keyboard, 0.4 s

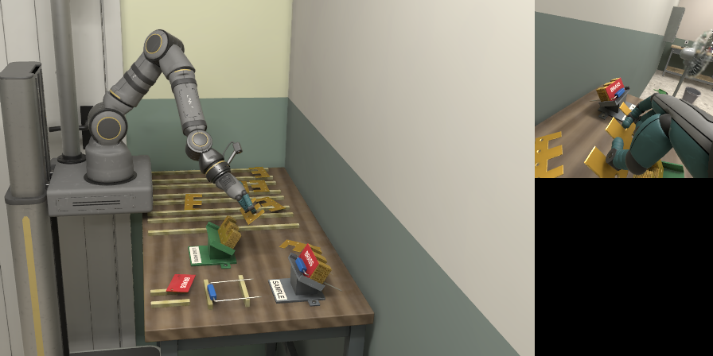R -13 649 1473, 57 82 12, 26 -3 -97, 10, tips 15 23 91, 15 54 92, 6 37 53. Base. Camera 1626, 1 36 93, 100 -3 0

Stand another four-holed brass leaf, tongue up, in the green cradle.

> a34 r2 i4 e2 l14 x10
